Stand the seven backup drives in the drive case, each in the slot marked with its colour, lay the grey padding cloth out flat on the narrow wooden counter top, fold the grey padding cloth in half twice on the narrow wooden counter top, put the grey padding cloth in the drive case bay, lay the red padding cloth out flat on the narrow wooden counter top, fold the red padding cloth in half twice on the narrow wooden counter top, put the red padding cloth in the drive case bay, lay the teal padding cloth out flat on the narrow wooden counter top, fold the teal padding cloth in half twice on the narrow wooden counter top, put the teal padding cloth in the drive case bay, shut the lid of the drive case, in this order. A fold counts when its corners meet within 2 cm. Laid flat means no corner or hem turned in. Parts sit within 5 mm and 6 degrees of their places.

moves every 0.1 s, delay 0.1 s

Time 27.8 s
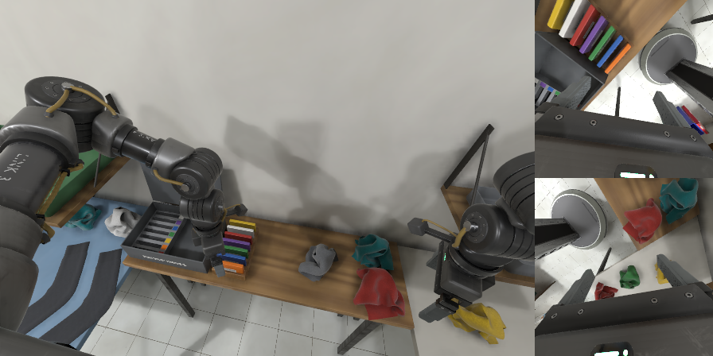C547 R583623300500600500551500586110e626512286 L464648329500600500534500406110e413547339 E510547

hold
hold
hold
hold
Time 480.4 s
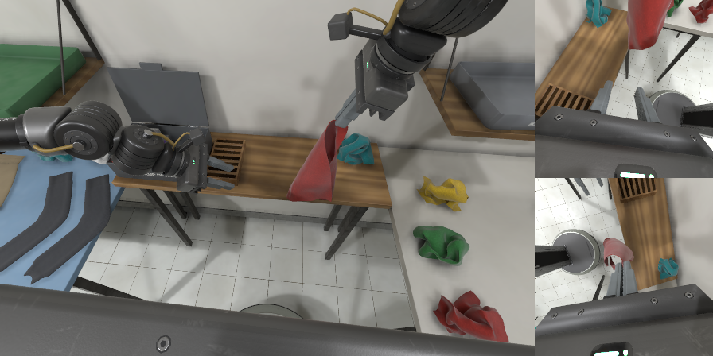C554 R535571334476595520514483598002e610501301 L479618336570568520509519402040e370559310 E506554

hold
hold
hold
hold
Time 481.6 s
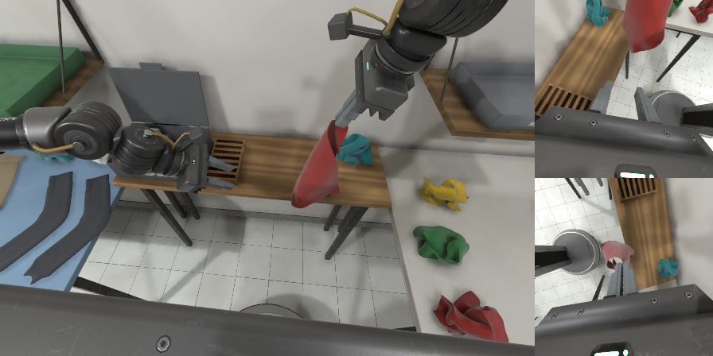C554 R535571334476595520514483598002e610501301 L479618336570568520509519402040e370559310 E506554

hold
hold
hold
R501500501500502500500 L502500500500500499500
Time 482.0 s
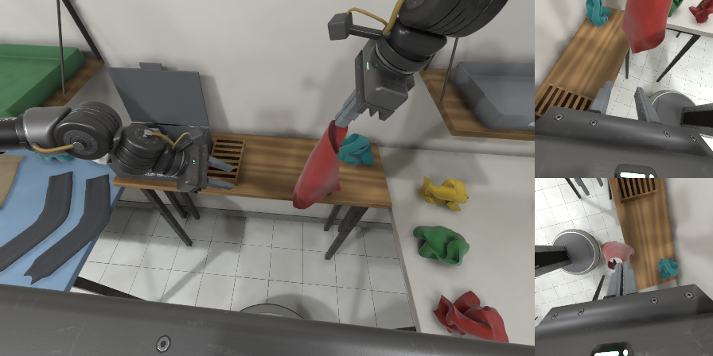C554 R535571334476595520514483598002e610501301 L479618336570568520509519402040e370559310 E506554

R501500503500504500500 L504499501499499499500
R501500506500507500500 L507498502499498498500
R502501508500509500500 L509498503500496498500e506498506
R503501510500512500500 L512498503500495497500e508500507
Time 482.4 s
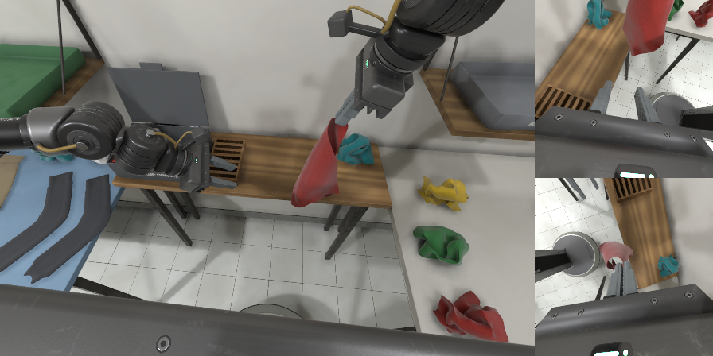C554 R535571336477595521521483596002e609501301 L481617337571567520511518402040e371559311 E506554

R504501511500515500500 L515497503499494497500e508505508
R504501513500517500500 L517496503499493496500e511506509
R503501514500518500500e489494502 L517496504499493496500e511506509
R503500514500518500500e487489500 L517496505499493496500
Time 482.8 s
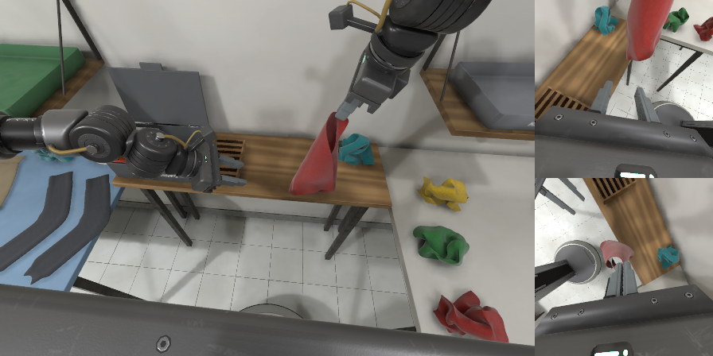C554 R537571341482595525541484590002e607500302 L487616338572564526521516403040e374560314 E506554

R504500514501518499500e487487498 L517496505500493496497
R504501513501518500500e487492500 L517497504500493496500
R505501513500518500500e488495502 L518496504499493496500
R505501513500518500500e486493502 L518496504499493496500
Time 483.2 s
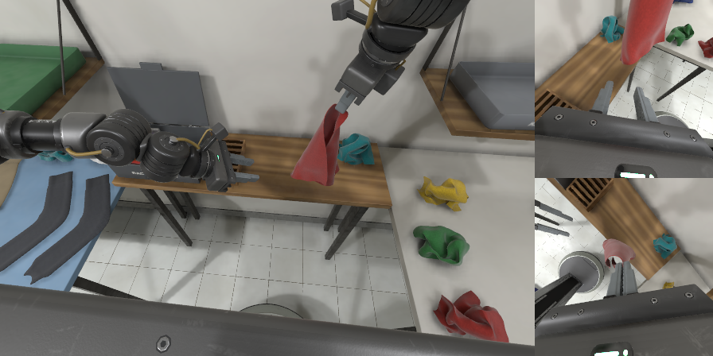C554 R538572347490595529562483576002e602496302 L494615340573560533531514406037e380563318 E506555

R505501514500518500500e484490500 L518496504500493496500
R504501514501518500500e484492501 L517497504500493496500
R504500513500518500500 L516496504499493495500
R504501513500518500500 L517496504499493496500
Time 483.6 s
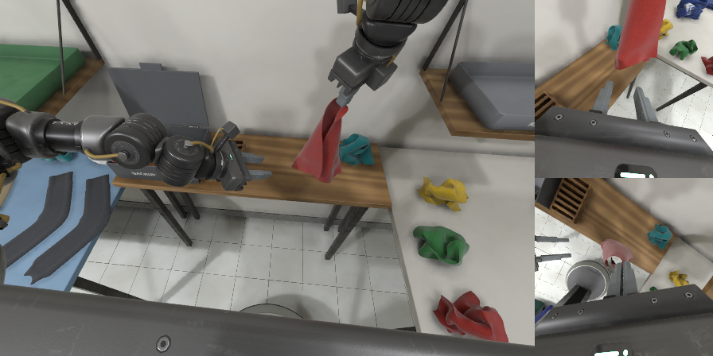C554 R540572353498595531581483556002e594493304 L502613342573556540542510410037e387567323 E506554

R504501513500518500500e484497503 L517496505499493496500
R504501513501518500500e482496503 L517496505500493496500
R504500513501518500500e483498503 L517496504500493496500
R503501512500517500500e482498503 L516496503499493496500
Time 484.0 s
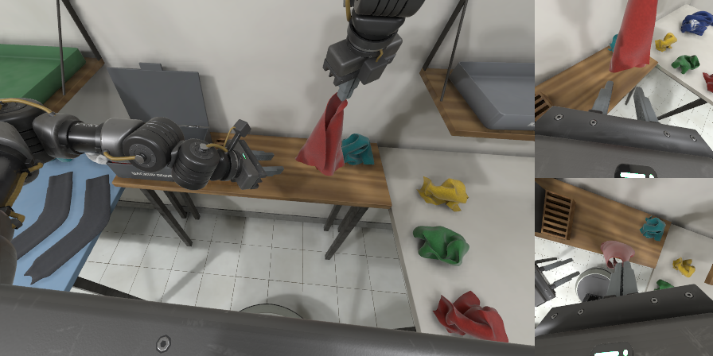C554 R542573358505595531592483536002e589493304 L508612344572553546550507414037e393569325 E506554

R504501512500517500500e480496502 L517496504499493496500
R504500512500517500500e481497503 L517496505499494496500
R504501511500517500500e483501505 L516497504500494496500
R504501510500514500500 L513497503500494497500
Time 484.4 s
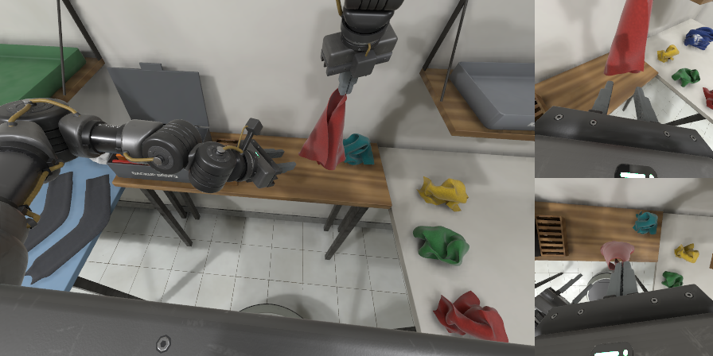C554 R543573363512595528598484513002e582492306 L515611346570549552558503419037e401571329 E506554

R503501508500512500500 L510498502500495497500
R502500506501508500500 L508497502500497498500
R501500503501506499500 L505499501500498499500
hold
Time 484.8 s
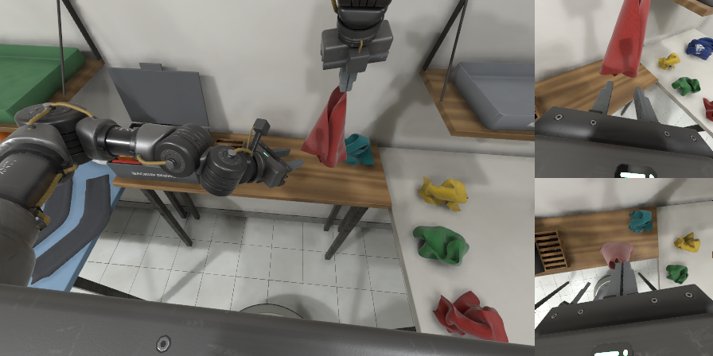C554 R544574366516595526599484498002e577493308 L519610347568547556563500422037e406574330 E506554

R500500500500501500500
hold
hold
hold
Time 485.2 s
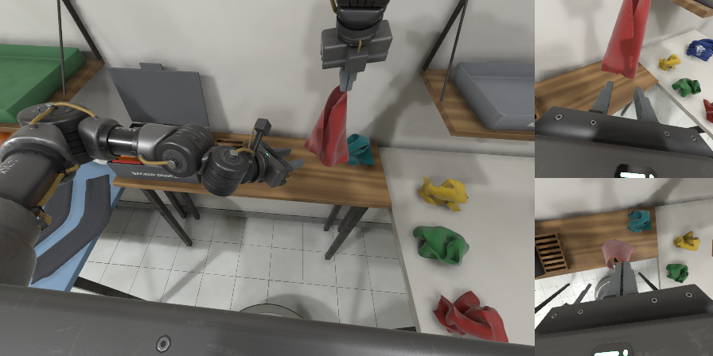C554 R545574366517595526598483496002e577494308 L519610347568547556563501423037e407574330 E506554

hold
hold
hold
hold
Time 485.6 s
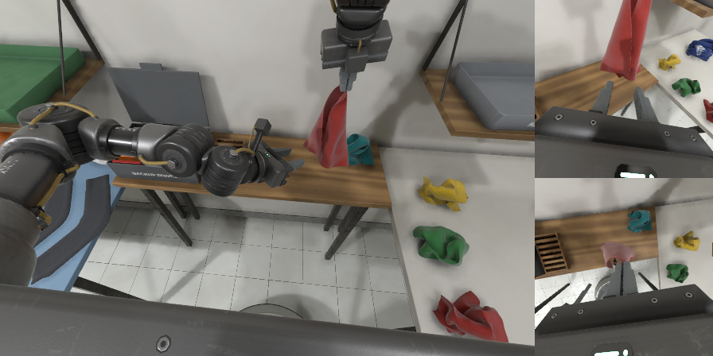C554 R545574366517595526599483496002e577494308 L519610347568547556563501423037e407574330 E506554

hold
hold
hold
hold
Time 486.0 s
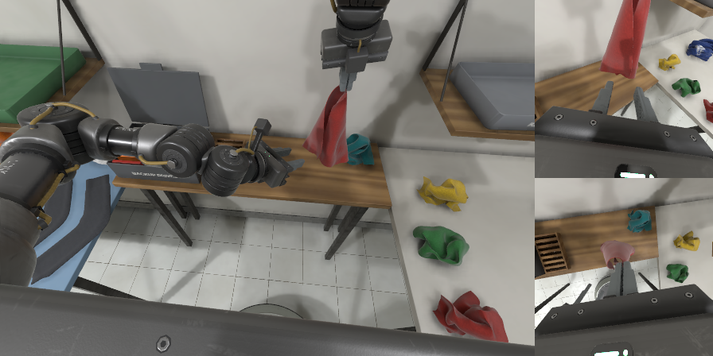C554 R545574366517595526599483496002e577494308 L519610347568547556563501423037e407574330 E506554

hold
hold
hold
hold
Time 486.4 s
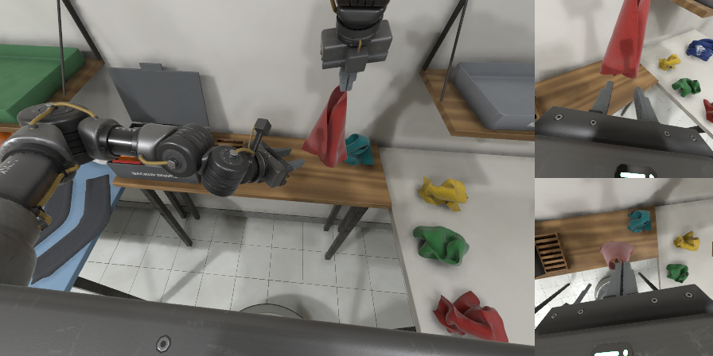C554 R545574366517595526599483496002e577494308 L519610347568547556563501423037e407574330 E506554

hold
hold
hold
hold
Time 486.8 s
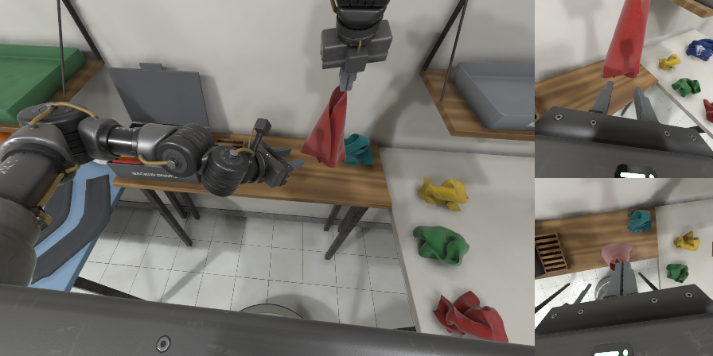C554 R545574366517595526599483496002e577494308 L519610347568547556563501423037e407574330 E506554

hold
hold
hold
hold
